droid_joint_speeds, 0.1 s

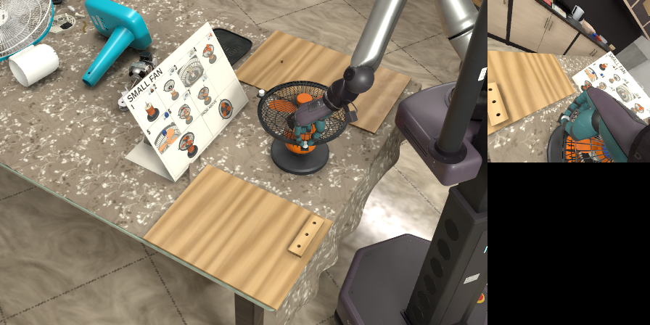R joints -19 49 53 130 45 -34 -71, 203 387 199, 0 1 -100, 33 94 1, 0, tips 17 39 123, 16 60 126, 7 45 63, -10 43 56, -22 42 51. Torso joints 789. Base. Camera -839 946 1391, 64 -23 -74, -35 -94 -1

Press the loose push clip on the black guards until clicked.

[0.00, -0.03, -0.01, 0.00, 0.02, 0.06, -0.04, 1.00, 0.000, 0.000, 0.000, -0.002, -0.006, -0.014, 0.000, 0.000, 0.000, 0.000, 0.000, 0.000, 0.000, 0.000, 0.000, 0.000, 0.000, 0.000, 0.00]
